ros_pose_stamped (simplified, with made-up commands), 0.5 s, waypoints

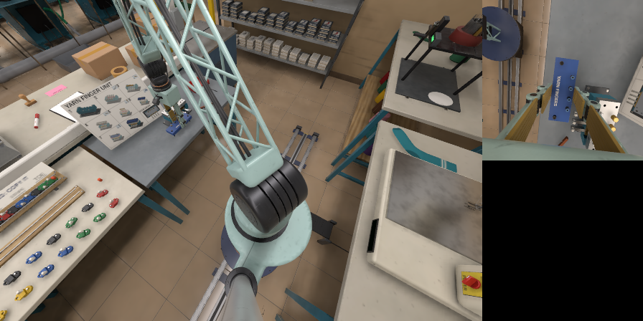R 699 -263 926, 1 0 -100, 100 0 1, 55. Base. Camera 14 152 1653, 26 -44 -86, -86 -51 0
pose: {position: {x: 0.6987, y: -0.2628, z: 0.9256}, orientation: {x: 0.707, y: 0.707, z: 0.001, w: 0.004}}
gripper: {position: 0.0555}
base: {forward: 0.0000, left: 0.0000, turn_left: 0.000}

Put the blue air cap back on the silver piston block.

pose: {position: {x: 0.7721, y: -0.3173, z: 0.9948}, orientation: {x: 0.707, y: 0.707, z: 0.000, w: 0.001}}
gripper: {position: 0.0458}
